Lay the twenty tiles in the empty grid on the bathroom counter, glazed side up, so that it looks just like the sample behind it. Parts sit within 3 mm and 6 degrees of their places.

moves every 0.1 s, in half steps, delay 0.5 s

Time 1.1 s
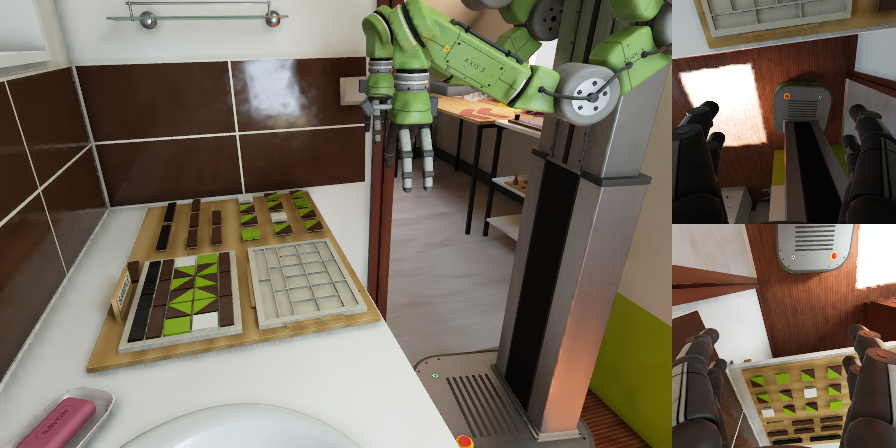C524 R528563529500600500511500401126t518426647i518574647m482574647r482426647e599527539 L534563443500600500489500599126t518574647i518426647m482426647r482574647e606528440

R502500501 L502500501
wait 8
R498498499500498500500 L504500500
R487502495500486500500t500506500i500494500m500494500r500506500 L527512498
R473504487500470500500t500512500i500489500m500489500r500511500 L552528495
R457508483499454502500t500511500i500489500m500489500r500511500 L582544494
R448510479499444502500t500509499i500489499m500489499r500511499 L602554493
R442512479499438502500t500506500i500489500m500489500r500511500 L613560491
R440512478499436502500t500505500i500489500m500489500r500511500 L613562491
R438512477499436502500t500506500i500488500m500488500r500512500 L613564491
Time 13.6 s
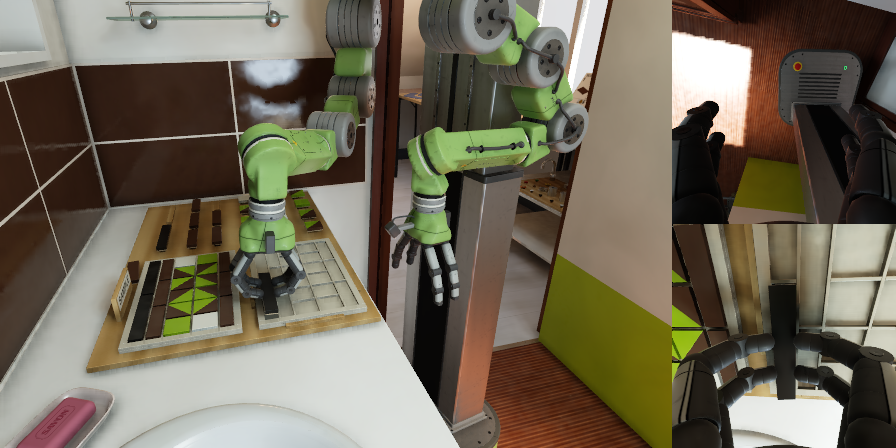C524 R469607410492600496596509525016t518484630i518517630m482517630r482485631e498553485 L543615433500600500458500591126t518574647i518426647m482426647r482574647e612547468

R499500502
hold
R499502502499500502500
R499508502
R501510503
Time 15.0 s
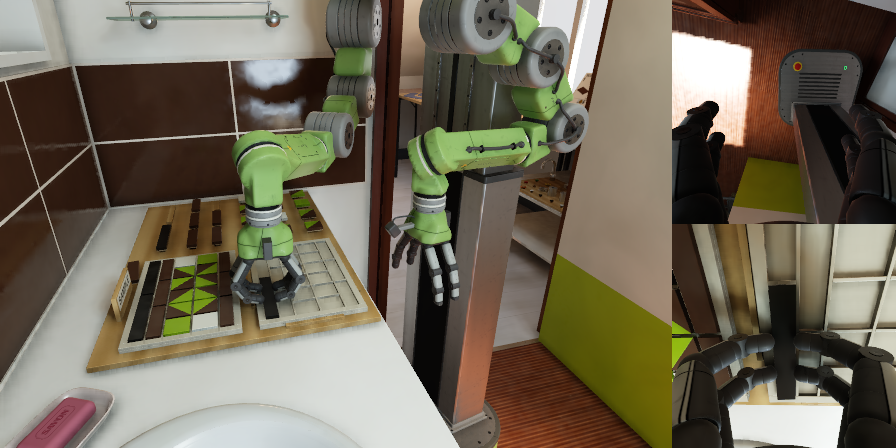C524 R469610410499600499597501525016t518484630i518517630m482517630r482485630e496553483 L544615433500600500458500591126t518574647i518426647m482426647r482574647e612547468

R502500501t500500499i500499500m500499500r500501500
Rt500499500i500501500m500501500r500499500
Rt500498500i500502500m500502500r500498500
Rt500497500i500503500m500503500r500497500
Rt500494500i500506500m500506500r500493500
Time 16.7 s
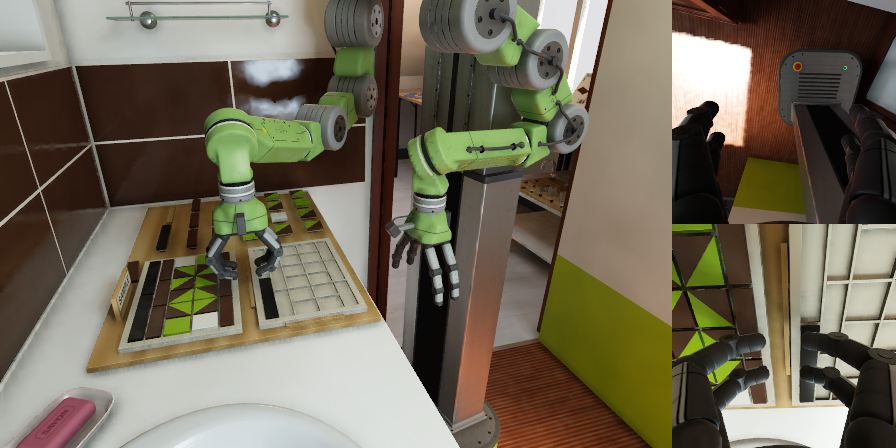C524 R454602424500600499597500524031t518477631i518523631m482523631r482477631e491550491 L543615433500600500458500591126t518574647i518426647m482426647r482574647e612548468

R402498588
R402500588
R403502586
R404510589
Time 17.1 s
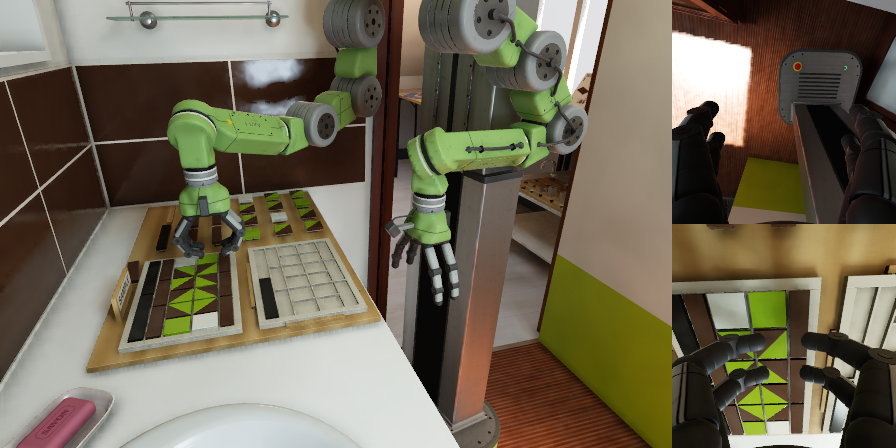C524 R433602443501600500597499525031t518477631i518523631m482523631r482477631e485550499 L543615433500600500458500591126t518574647i518426647m482426647r482574647e612548468

R416520576
R436534558
R462532535
R485516516
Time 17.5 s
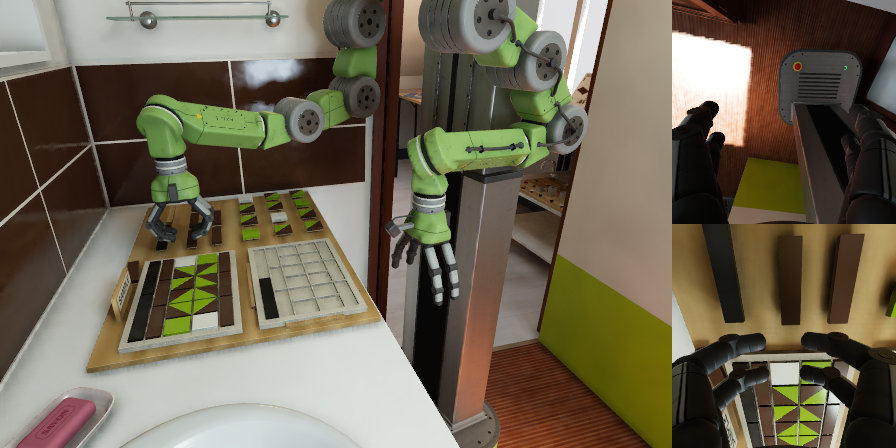C524 R413603461501600500597499525031t518477631i518523631m482523631r482477631e476548504 L543615433500600500458500591126t518574647i518426647m482426647r482574647e612548468

hold
R503498499499500502500
hold
hold
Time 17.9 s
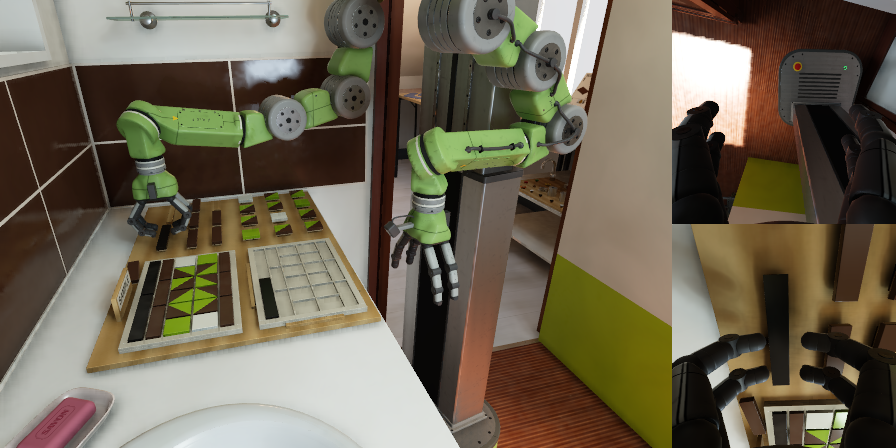C524 R399608474501600500597499525031t518477631i518523631m482523631r482477631e468548507 L543615433500600500458500591126t518574647i518426647m482426647r482574647e612548468

R503506499t500506500i500494500m500494500r500506500
R503512499i500489500m500489500r500511500
R503510499r500507500
Rt500503500i500495500m500495500r500505500
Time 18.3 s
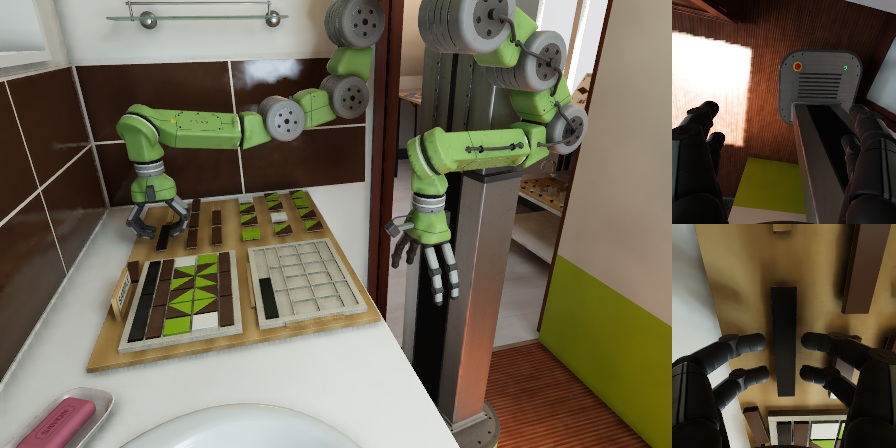C524 R398609474500600500597500525031t518477631i518523631m482523631r482477631e468548507 L543615433500600500458500591126t518574647i518426647m482426647r482574647e612548468

Rt500497499i500499499m500499499r500501499
Rt500500498i500497497m500496497r500505497
Rt500501498i500495497m500494497r500507496
Ri500495498m500494497r500507497
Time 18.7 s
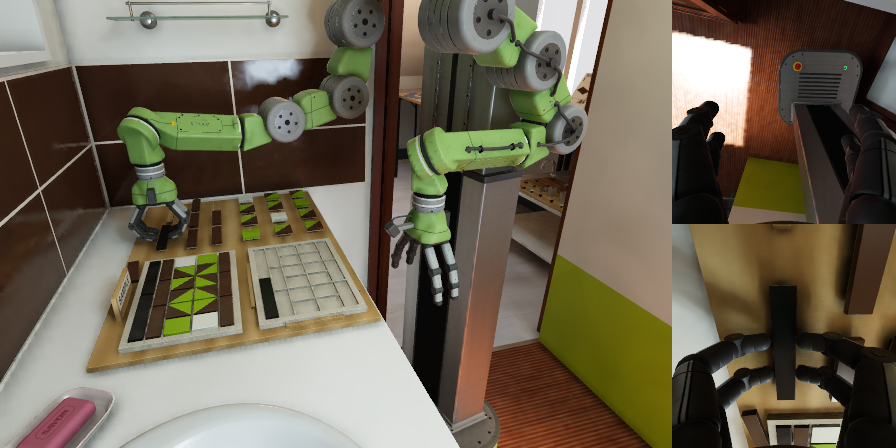C524 R398610474500600500597500525018t518482631i518516631m482516631r482483631e468549507 L543615433500600500458500591126t518574647i518426647m482426647r482574647e612548468

hold
R502498501
R502488501
R505476498i500495498
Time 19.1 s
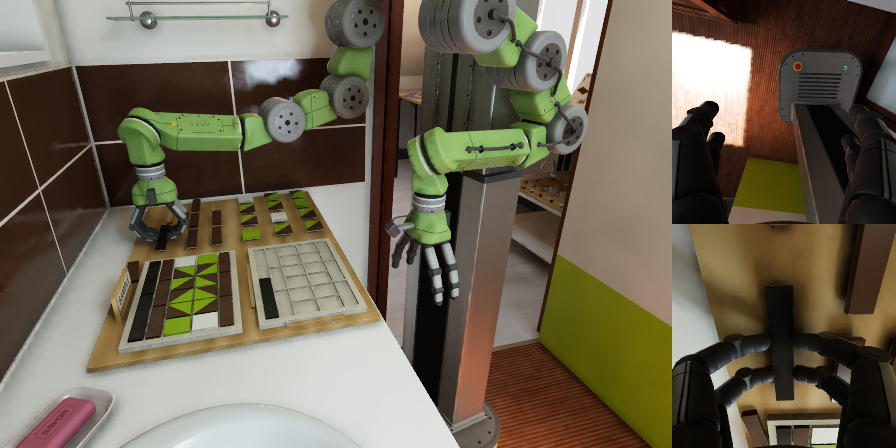C524 R398611474500600500597500525018t518481630i518515630m482516630r482483631e468549507 L543615433500600500458500591126t518574647i518426647m482426647r482574647e612548468

R522466489499500502500t500502499i500494497m500494497r500508496
R543464478t500503499m500493497r500509496
R572472466499500502500
R592480457499500504500
R604490451499500504500r500510495e571512507 Le500502500
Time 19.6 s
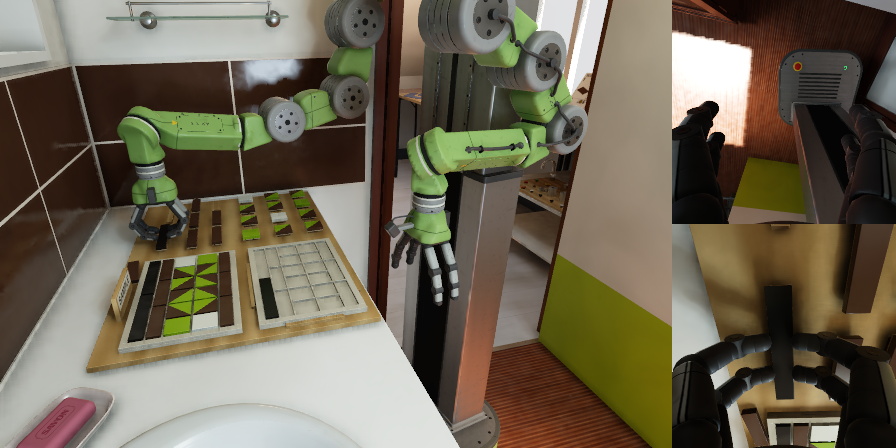C524 R399608474500600500597500525017t518482630i518514630m482515630r482483631e468548507 L543615433500600500458500591126t518574647i518426647m482426647r482574647e612548468

R604496449499500504500
R602500450
R600500450499500502500
R600500450497498501500
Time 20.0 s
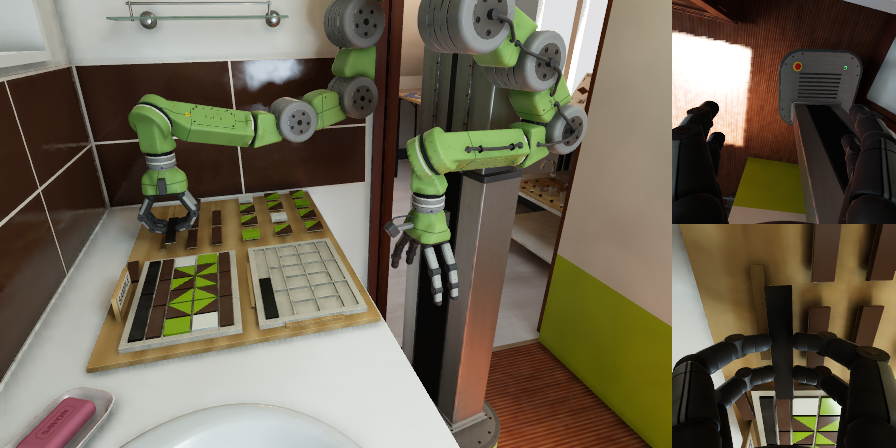C524 R412603467497600499597503525017t518482630i518514630m482515630r482483631e479550507 L543615433500600500458500591126t518574647i518426647m482426647r482574647e612548468

R602502450497498503500
R602506450
R598512453499500502500
R578522462497500501500
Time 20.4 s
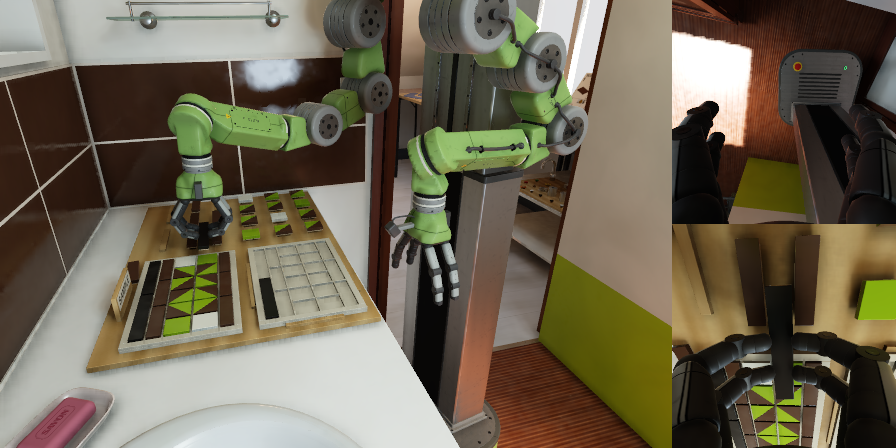C524 R433602456494600498597506525017t518482630i518514630m482515630r482483631e492553509 L543615433500600500458500591126t518574647i518426647m482426647r482574647e612548468

R553528474
R527520487
R509508495
R500500500
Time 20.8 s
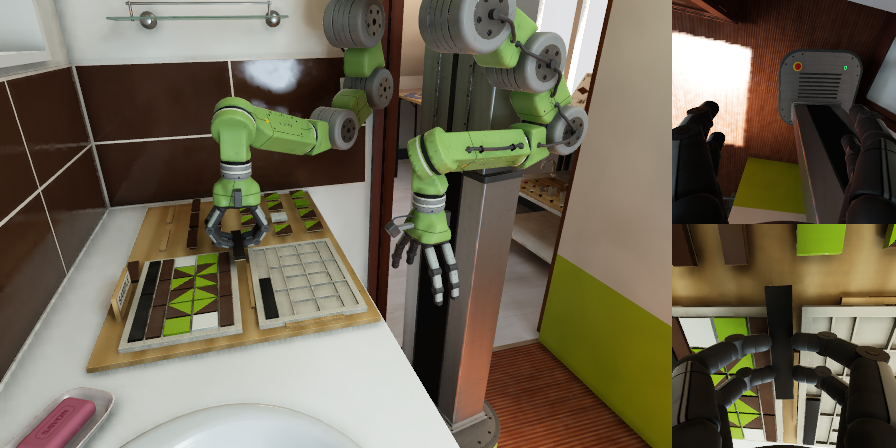C524 R451603447492600497596508526017t518482630i518514630m482515630r482483631e499555510 L543615433500600500458500591126t518574647i518426647m482426647r482574647e612548468

hold
R499500502
R501506503497504501500
R501510503497504503500
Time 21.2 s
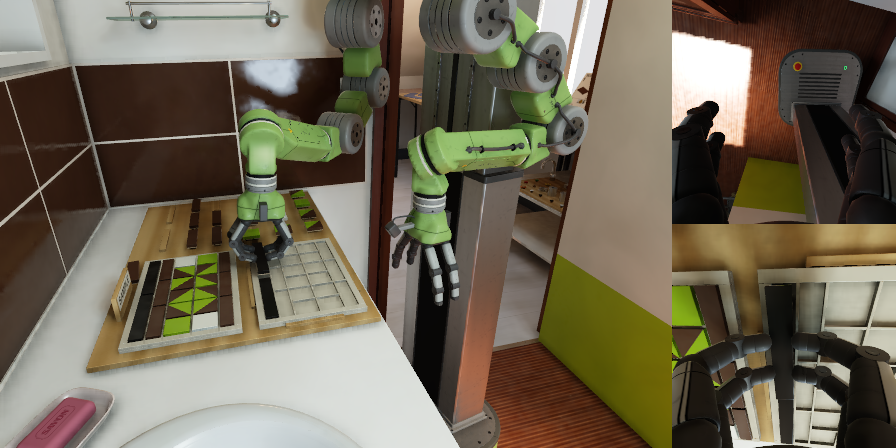C524 R461607442491600496596509526017t518482630i518514630m482515630r482483631e503558511 L544615433500600500458500591126t518574647i518426647m482426647r482574647e612548468

R503512503
R503510503500502500500
R499506502504502491500
R498504499507500483500
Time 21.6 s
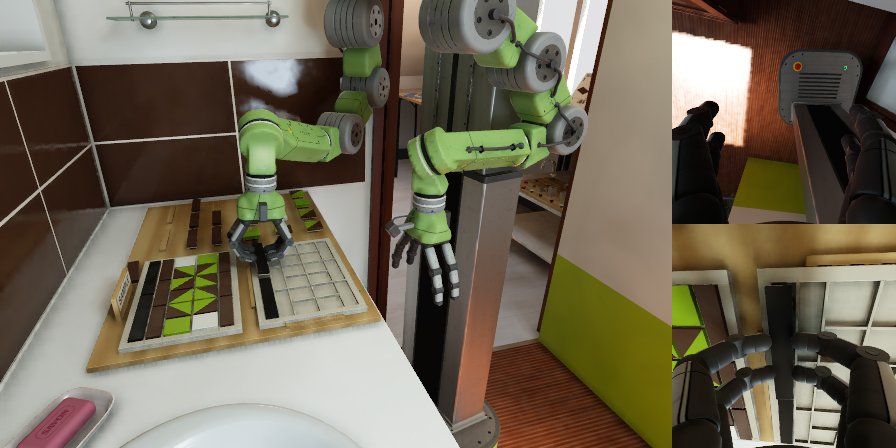C524 R461608442491600495596510525017t518482630i518514630m482515630r482483631e503559511 L544615433500600500458500591126t518574647i518426647m482426647r482574647e612548468

R496502499505500487500
R498500499
hold
hold
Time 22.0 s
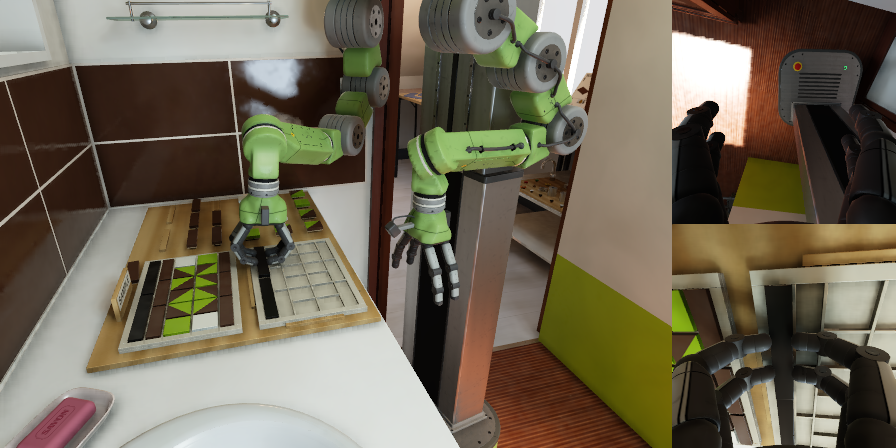C524 R461610443493600496597508523017t518482630i518514630m482515630r482483631e503560511 L544615433500600500458500591126t518574647i518426647m482426647r482574647e612548468

Rt500501499i500497498m500497498r500505497
R500500500t500499500i500499500m500499500r500501500
Ri500501500m500501500r500499500
Rt500498500i500502500m500502500r500498500
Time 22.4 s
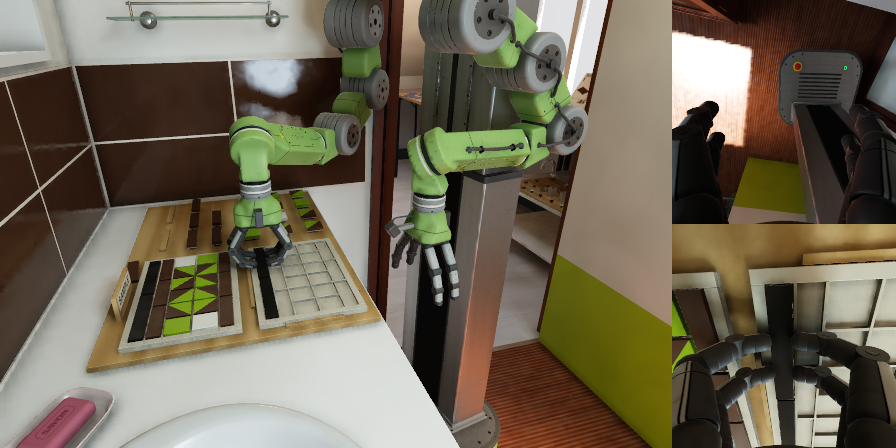C524 R461610442498600498597502523016t518482630i518514630m482515630r482483631e501558509 L543615433500600500458500591126t518574647i518426647m482426647r482574647e612548468

Rt500497500i500503500m500503500r500497500
R501498503t500495500i500508500m500508500r500494499
R501490503t500497500
R497480503m500505500
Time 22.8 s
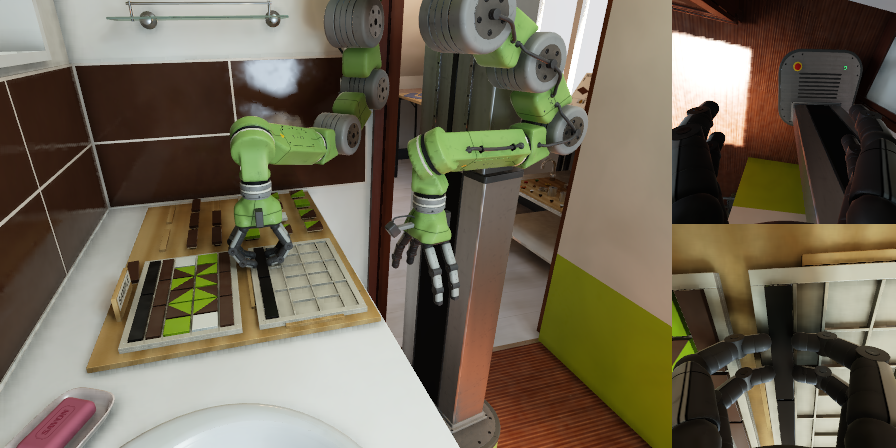C524 R461610442498600498597502523017t518481630i518514630m482515630r482483631e501559509 L544615433500600500458500591126t518574647i518426647m482426647r482574647e612548468

R477470514t500500501
R453466531
R424470549503498499500
R401480564
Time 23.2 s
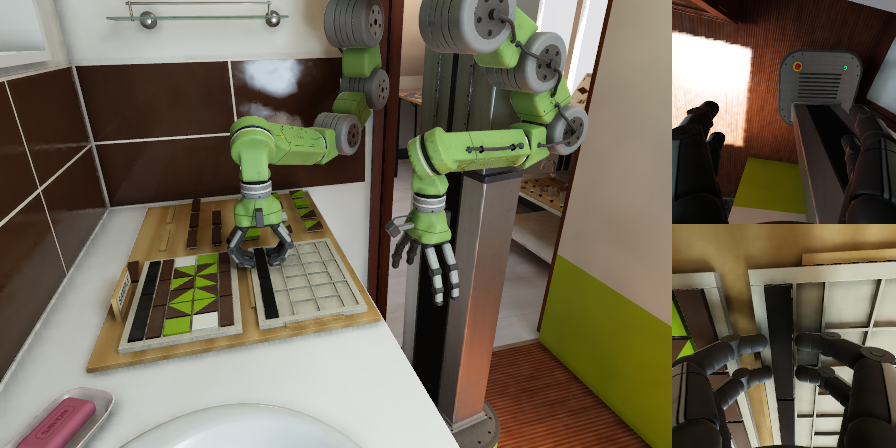C524 R461610442498600498597502523028t518477630i518521630m482521631r482478631e501558509 L543615433500600500458500591126t518574647i518426647m482426647r482574647e612548468

R392490571
R389498572
R389506572503500499500
R393514567e448488501
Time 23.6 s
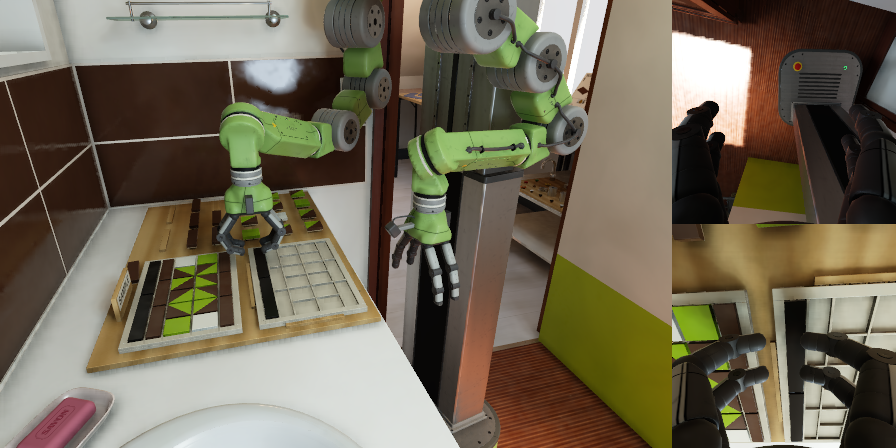C524 R455604446498600498597502523030t518477631i518523630m482523631r482476630e500556509 L544615433500600500458500591126t518574647i518426647m482426647r482574647e612548468

R416528555e458494503
R441538539
R470528520
hold
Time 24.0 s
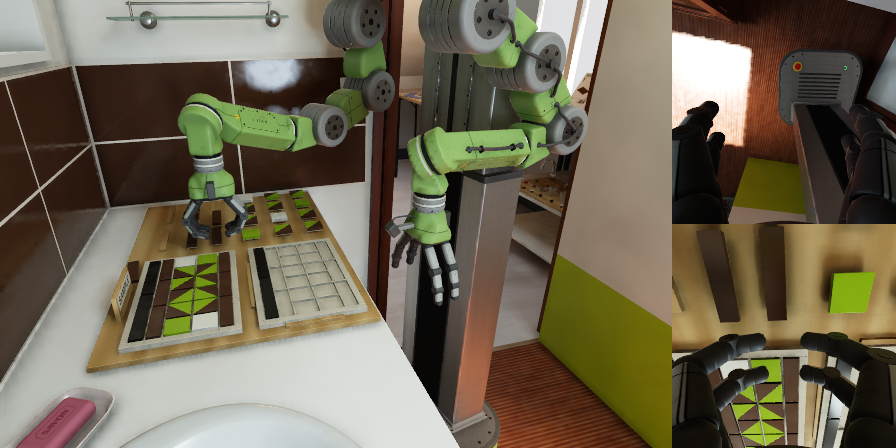C524 R429603463500600499597500524030t518477631i518523630m482523631r482476630e489553510 L543615433500600500458500591126t518574647i518426647m482426647r482574647e612548468

hold
R503498499
hold
hold
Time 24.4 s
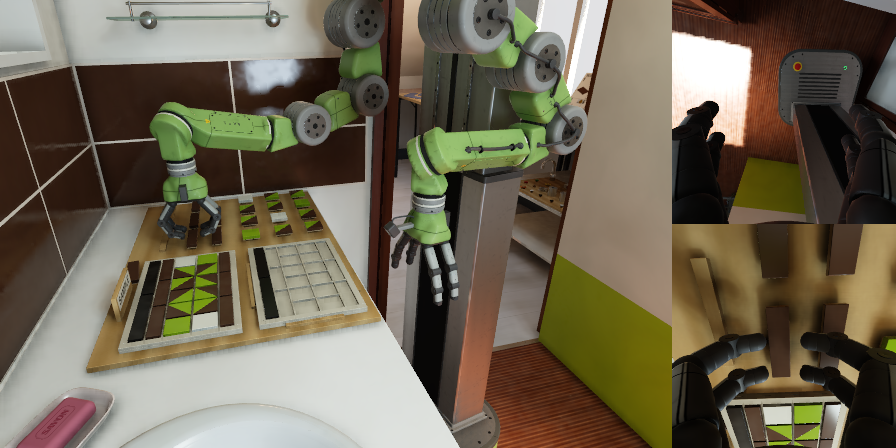C524 R416608472501600500597499524030t518477631i518523630m482523631r482476630e483552510 L543615433500600500458500591126t518574647i518426647m482426647r482574647e612548468

hold
hold
R503500499
hold
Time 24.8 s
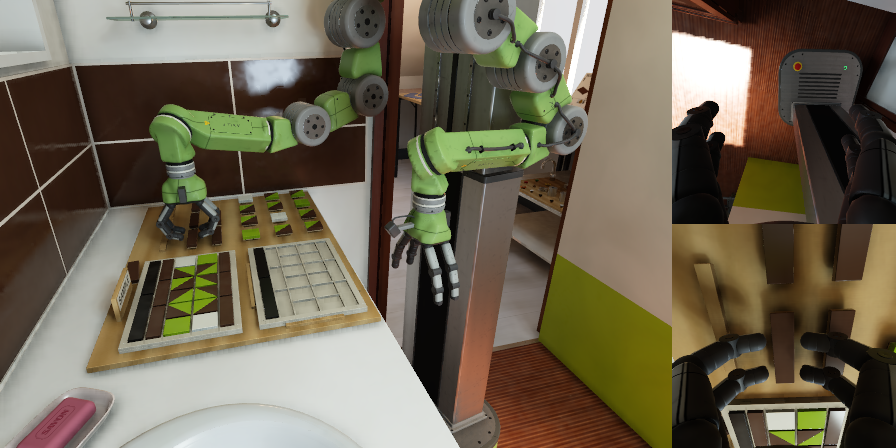C524 R416609472500600500597500524030t518477631i518523630m482523631r482476630e482552511 L543615433500600500458500591126t518574647i518426647m482426647r482574647e612548468

R502500501
hold
R499502502t500506500i500495500m500494500r500505500
R500510500500498500500i500489500m500489500r500511500
R500510500500496500500r500511500
Rt500503500i500495500m500495500r500505500
Rt500498499i500499499m500499499r500501499
Rt500500498i500497497m500496497r500504497
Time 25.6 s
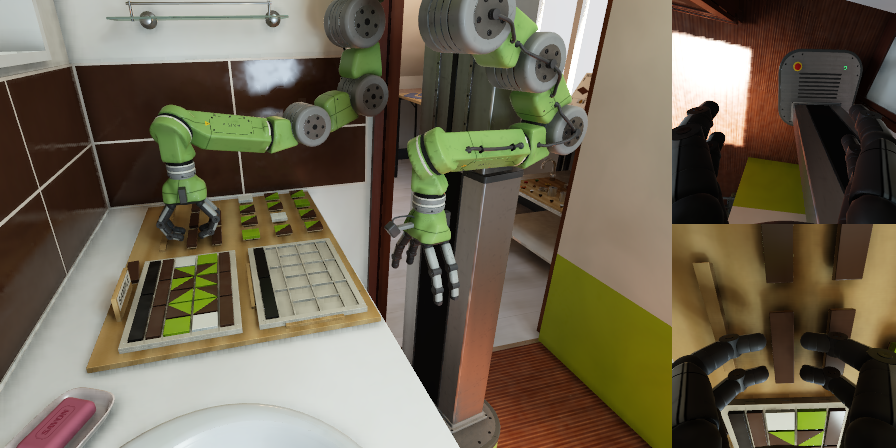C524 R416609472500600500597500524030t518477631i518523630m482523631r482476630e482553511 L543615433500600500458500591126t518574647i518426647m482426647r482574647e612548468

Ri500495497m500494496r500506496
Rt500501499m500495497r500506497
Rt500502499m500494497r500507497
Ri500494498m500493497r500508497
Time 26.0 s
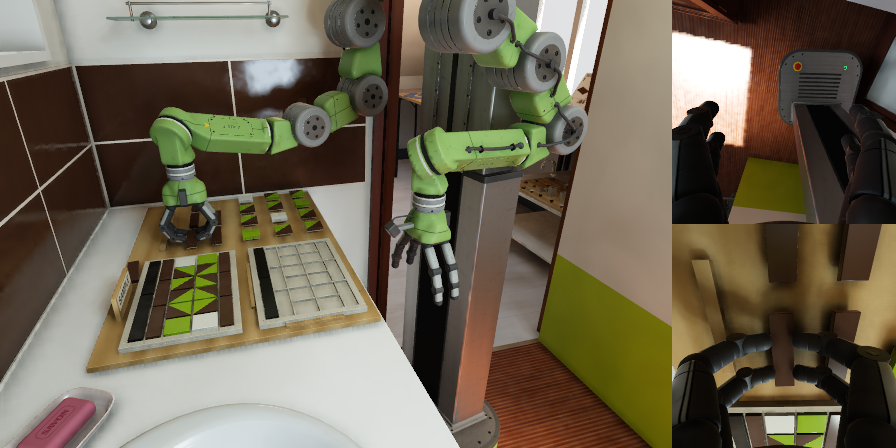C524 R416610472500600500597500526017t518483631i518515631m482516631r482483631e482553510 L543615433500600500458500591126t518574647i518426647m482426647r482574647e612548468

R502494501i500494497
R502482501
R510470491t500503499
R526466474r500509496
R548470450499500502500
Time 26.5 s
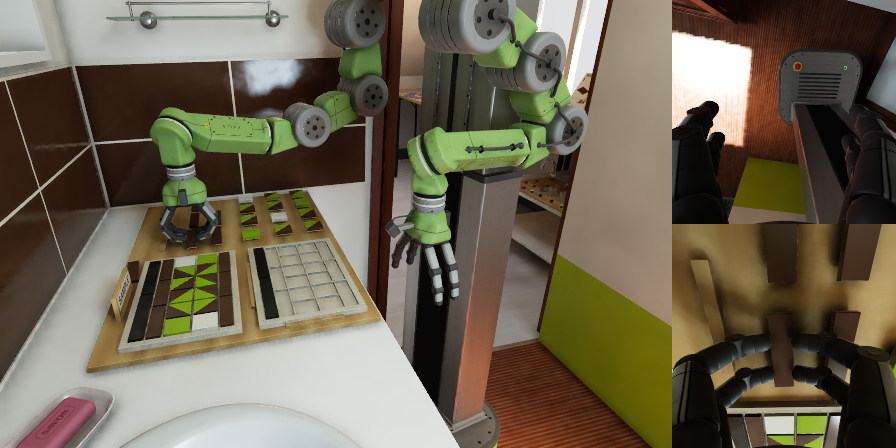C524 R416610472500600500597500526017t518482629i518515630m482515630r482483630e482553510 L543615433500600500458500591126t518574647i518426647m482426647r482574647e612548468

R570476427
R582484414499500504500
R585492411497500503500
R586500414497500503500
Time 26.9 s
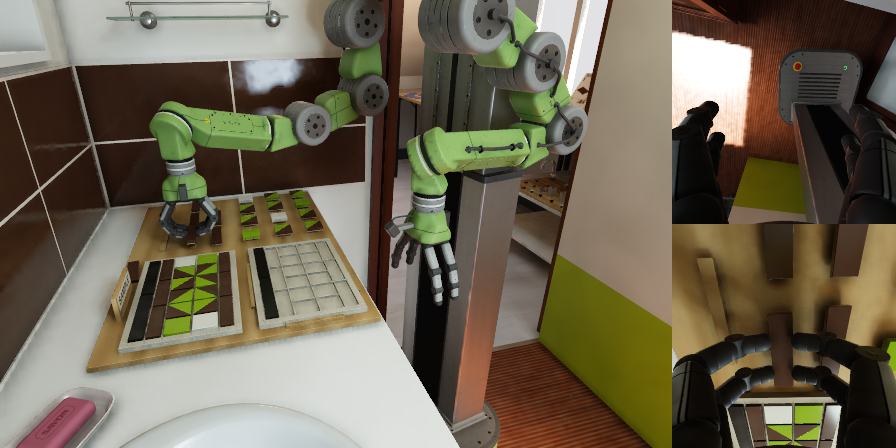C524 R417606471500600500597500526017t518482630i518514630m482515630r482483631e483552510 L543615433500600500458500591126t518574647i518426647m482426647r482574647e612548468

R584500413
R584500413497500501500
R584500413497500501500
R584500413497502503500
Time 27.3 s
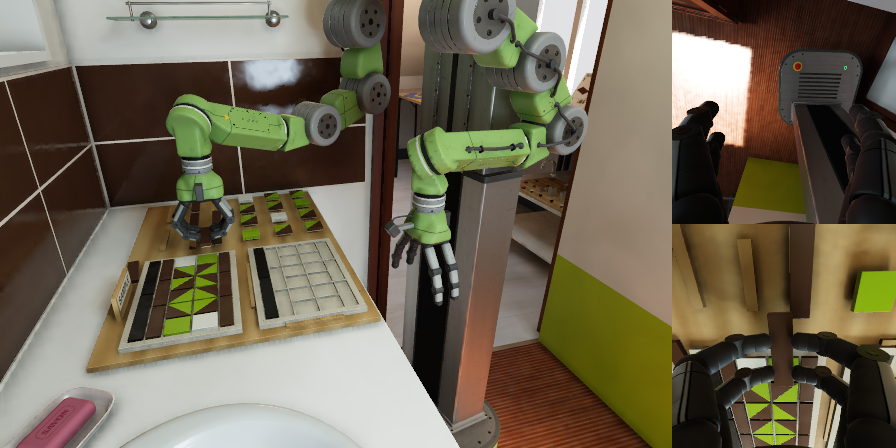C524 R432602455497600499597503526017t518482630i518514630m482515630r482483631e488552507 L543615433500600500458500591126t518574647i518426647m482426647r482574647e612548468

R585498411
R585502411497500503500
R584506413
R574514424495500502500e520494454
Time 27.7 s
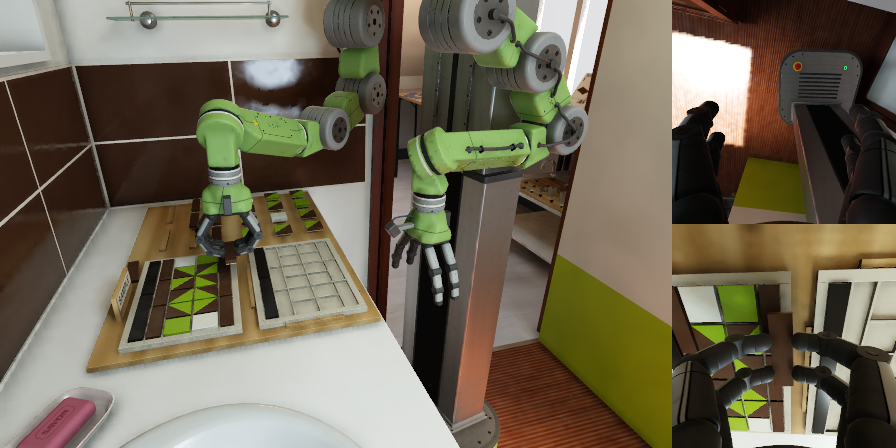C524 R451602434495600498597505526017t518482630i518514630m482515630r482483631e495554499 L543615433500600500458500591126t518574647i518426647m482426647r482574647e612548468

R555524442e516496465
R533524466e508502486 Le500492500
R513512488
R501502498
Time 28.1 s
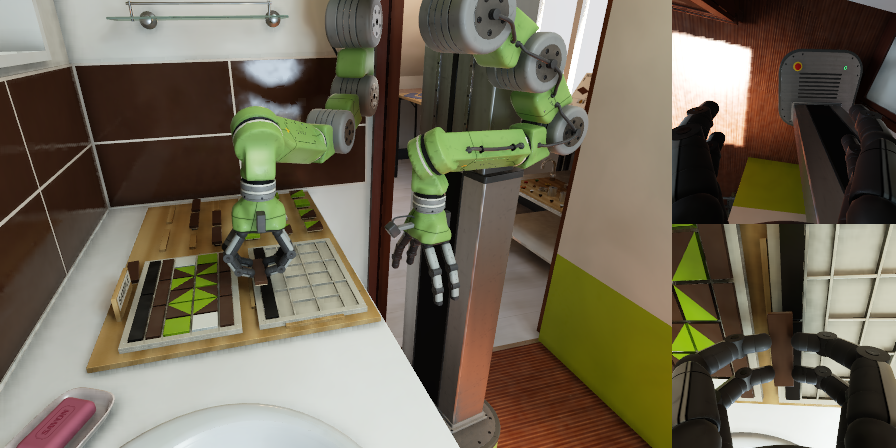C524 R469603415492600497596508525017t518482630i518514630m482515630r482483631e499553489 L544615433500600500458500591126t518574647i518426647m482426647r482574647e612548468

hold
hold
hold
hold
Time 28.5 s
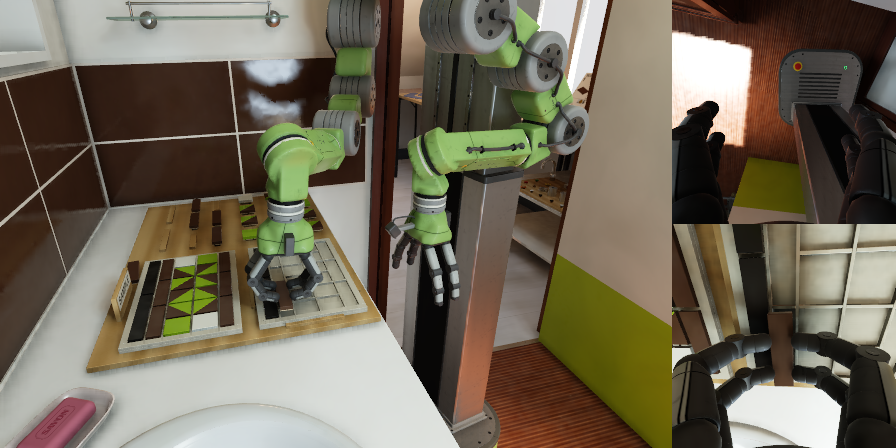C524 R477607406492600496596509525017t518482630i518514630m482515630r482483631e501552483 L544614433500600500458500591126t518574647i518426647m482426647r482574647e612547468

R499498504
hold
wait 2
R501506503499502502500
R503512503499502504500
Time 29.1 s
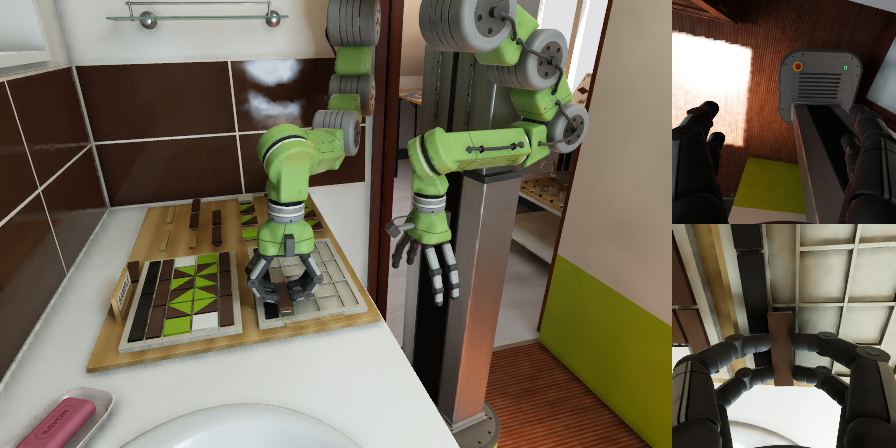C524 R477607406492600495596509525017t518482630i518514630m482515630r482483631e501553484 L544615433500600500458500591126t518574647i518426647m482426647r482574647e612547468

R504512506499502504500
R502508505
R499504502504500491500
R497502501509500484500
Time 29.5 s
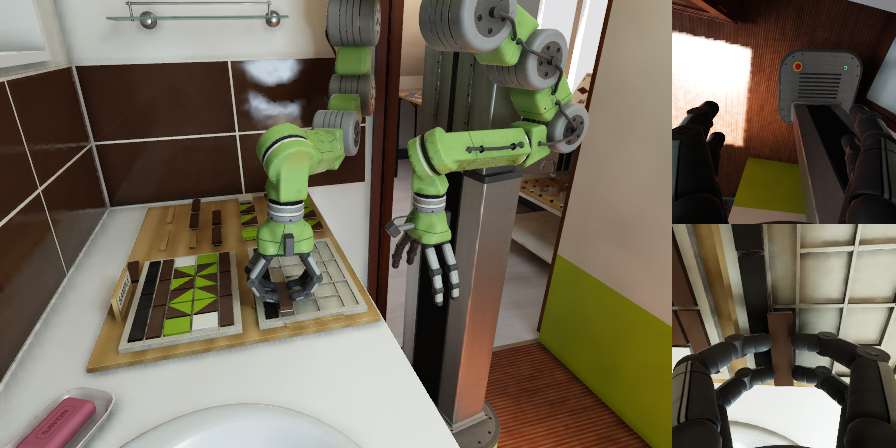C524 R477608406491600495597510524017t518482630i518514630m482515630r482483631e501553484 L544615433500600500458500591126t518574647i518426647m482426647r482574647e612547468

R496500500507500488500
R497500501502500494500
hold
R501498503
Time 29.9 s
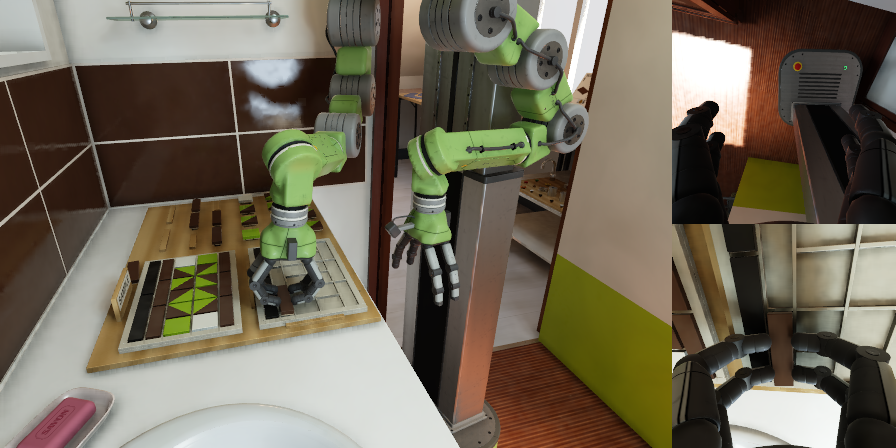C524 R477610407492600496597509524017t518482630i518514629m482515630r482482631e501553484 L544615433500600500458500591126t518574647i518426647m482426647r482574647e612547468

hold
Rt500503498i500495499r500509495
hold
R502500501
